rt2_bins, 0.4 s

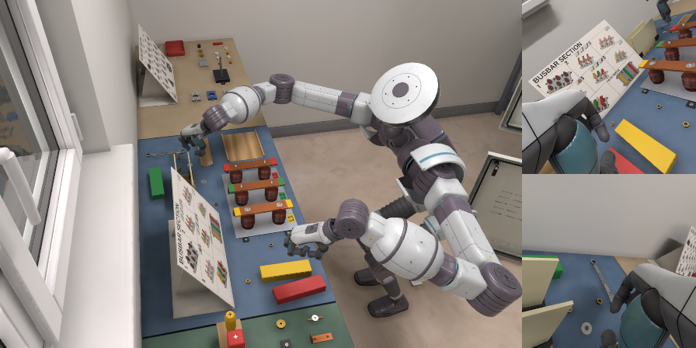R 938 -276 62, 3 -4 -100, 66 -75 5, 16, tips 24 32 134, 26 83 135, 9 54 93. L 658 431 164, 0 0 -100, -91 42 0, 6, tips 24 -39 133, 27 -78 135, 9 -54 93. Base. Camera 987 1241 1262, -17 -73 -66, -98 21 2

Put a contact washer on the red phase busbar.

0 133 131 125 128 127 124 220 128 128 128 128 128 128 128 128 128 129 128 128 128 128 128 241 128 128 128 128 128 128 128 128 128 128 128 128
